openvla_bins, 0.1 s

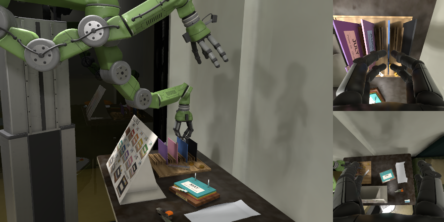R 165 -189 1041, 49 79 37, 31 24 -92, 126, tips 18 -74 147, 18 74 147, -18 74 147, -18 -74 147. L 91 141 1554, -2 98 20, 95 -4 32, 8, tips 18 12 146, 18 -12 147, -18 -12 146, -18 12 146. Base. Camera 578, 2 -98 -20

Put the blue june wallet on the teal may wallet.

128 128 128 128 128 128 255 128 128 128 128 128 128 128 128 128 128 128 128 127 132 130 128 128 128 16 128 128 128 128 128 128 128 128 128 128 128 128 128 128 128
